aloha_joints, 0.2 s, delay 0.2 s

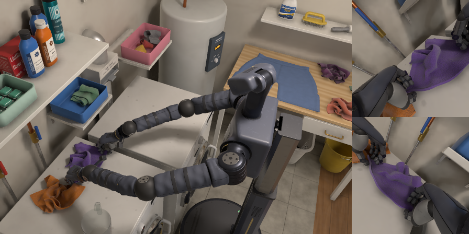R joints 60 -4 -66 44 25 -46 47, 713 74 867, 11 12 -99, 98 17 13, 22, tips 16 31 123, 21 66 125, 4 68 125, -13 66 122, -28 68 109. L joints 76 31 -103 45 97 -24 1, 753 273 867, 10 -6 -99, -97 23 -11, 20, tips 16 -32 122, 21 -65 124, 4 -68 124, -13 -64 122, -28 -67 109. Torso joints 742. Base. Camera 97 990 2224, 18 -68 -71, -95 -32 6
[1.325, 0.536, -1.790, 0.791, 1.685, -0.421, 0.021, 0.20, 0.016, -0.032, 0.122, 0.021, -0.065, 0.124, 0.004, -0.068, 0.124, -0.013, -0.064, 0.122, -0.028, -0.067, 0.109, 1.051, -0.073, -1.160, 0.764, 0.444, -0.804, 0.823, 0.23, 0.016, 0.031, 0.123, 0.021, 0.066, 0.125, 0.004, 0.068, 0.125, -0.013, 0.066, 0.122, -0.028, 0.068, 0.109, 0.742, 0.000, 0.000, 0.000]

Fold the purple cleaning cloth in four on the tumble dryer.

[1.313, 0.537, -1.783, 0.790, 1.680, -0.378, 0.018, 0.15, 0.016, -0.034, 0.122, 0.021, -0.063, 0.124, 0.004, -0.066, 0.125, -0.013, -0.062, 0.122, -0.028, -0.065, 0.109, 1.071, -0.060, -1.242, 0.764, 0.445, -0.754, 0.899, 0.16, 0.016, 0.034, 0.123, 0.021, 0.062, 0.124, 0.004, 0.065, 0.125, -0.013, 0.062, 0.122, -0.027, 0.064, 0.109, 0.741, 0.000, 0.000, 0.000]
